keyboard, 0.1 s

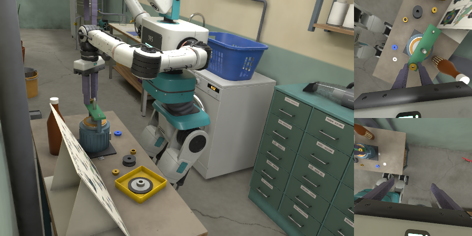R -390 227 1462, 0 100 0, -48 0 88, 128. L -295 475 1092, 0 100 0, -40 0 -92, 33. Base. Camera 1432, 5 43 90, 99 -11 0

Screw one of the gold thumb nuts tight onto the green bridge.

L> q6 z6
